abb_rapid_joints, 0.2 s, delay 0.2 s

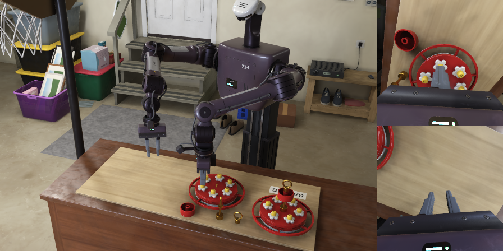R joints 102 23 -106 77 -69 12 96, 595 -83 104, 13 16 -98, 77 -64 0, 28. L joints 107 23 -121 74 -71 21 90, 583 175 82, 0 0 -100, -77 -64 0, 0. Torso joints 829. Base. Camera 1530 945 954, -66 -59 -46, -67 74 1
T_ROB_R: MoveAbsJ [101.7,23.5,-106.2,77.3,-68.8,12.0,95.9], vmax, fine, tool0;
T_ROB_R: g_MoveTo 27.6;
T_ROB_L: MoveAbsJ [106.8,23.5,-120.6,73.6,-71.5,21.3,89.5], vmax, fine, tool0;
T_ROB_L: g_MoveTo 0.0;
Set_torso [828.7];
Set_base [0.0,0.0,0.0];

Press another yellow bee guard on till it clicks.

T_ROB_R: MoveAbsJ [102.0,23.9,-106.0,78.1,-69.0,11.8,96.2], vmax, fine, tool0;
T_ROB_L: MoveAbsJ [108.9,28.6,-124.3,74.6,-70.0,22.3,85.0], vmax, fine, tool0;
Set_torso [827.5];
Set_base [0.4,0.0,0.0];
